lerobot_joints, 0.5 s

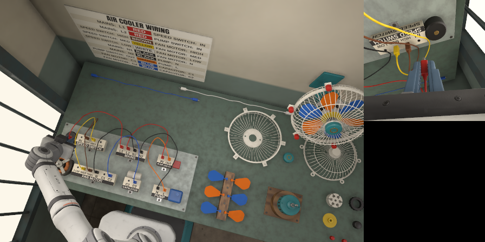R joints -56 7 108 -29 48 82, 411 380 144, 48 7 -88, 13 98 15, 11. Torso joints 353. Base. Camera 294 -116 1255, 26 6 -96, 24 -97 0
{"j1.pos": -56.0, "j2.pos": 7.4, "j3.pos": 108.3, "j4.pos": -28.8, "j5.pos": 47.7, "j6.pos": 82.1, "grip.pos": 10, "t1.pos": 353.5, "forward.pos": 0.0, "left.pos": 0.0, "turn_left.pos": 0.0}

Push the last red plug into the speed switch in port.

{"j1.pos": -58.7, "j2.pos": 12.5, "j3.pos": 113.0, "j4.pos": -40.7, "j5.pos": 44.4, "j6.pos": 86.8, "grip.pos": 0, "t1.pos": 353.5, "forward.pos": 0.2, "left.pos": 0.0, "turn_left.pos": 0.0}
